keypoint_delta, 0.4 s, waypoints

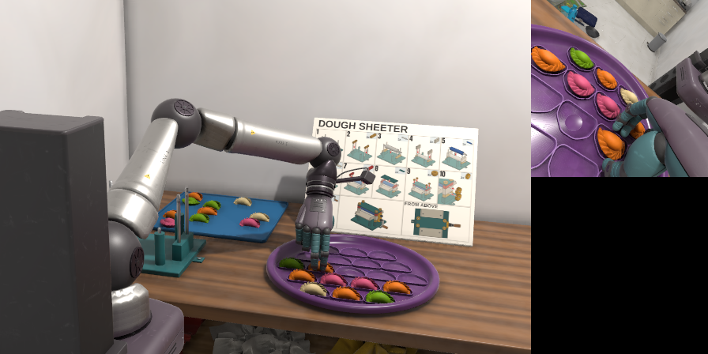R 135 521 1162, 0 100 0, -19 0 -98, 39, tips 16 19 124, 24 74 125, 6 73 125, -10 41 61, -22 40 55. Base. Camera 547, 1 28 96, 100 -3 0

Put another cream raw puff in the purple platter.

R492463510482499505517499495t499500500i500501500m500501500r500500502l500500502 B500500500
